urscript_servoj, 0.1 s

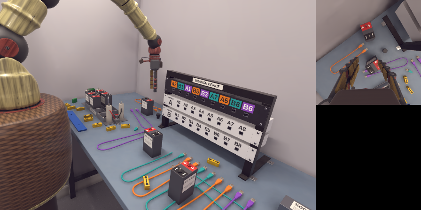R joints 1 34 23 70 -2 48 42, 749 -22 170, 8 -3 -100, -67 -74 -3, 64. Torso joints 312. Base. Camera -89 -748 440, 73 60 -33, 65 -75 9
servoj([0.0221, 0.5857, 0.3997, 1.2258, -0.0364, 0.8421, 0.7323])
rq_move(131)
set_torso([0.312])
set_base([0.000, 0.000, 0.0000])

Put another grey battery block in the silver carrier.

servoj([0.0680, 0.6904, 0.3453, 1.1011, -0.0424, 0.8926, 0.5228])
